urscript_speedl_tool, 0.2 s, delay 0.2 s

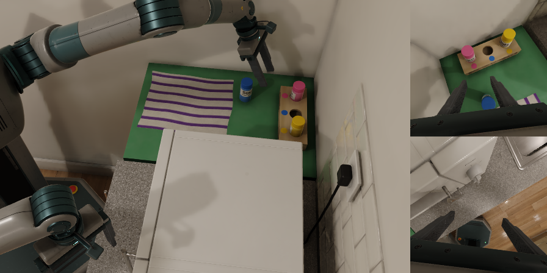R -259 963 342, 0 100 0, -73 0 -68, 128. L 210 1067 1006, 40 90 -16, -38 0 -92, 63. Base. Camera 2091, 1 82 58, 100 -1 0

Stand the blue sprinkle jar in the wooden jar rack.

speedl(in_tool([0.000, 0.000, 0.000, 0.00, 0.00, 0.00]), a=5) # right
rq_move(0) # right
speedl(in_tool([-0.082, 0.019, -0.039, 0.00, 0.00, 0.00]), a=5) # left
rq_move(124) # left
set_base([0.000, 0.000, 0.00])
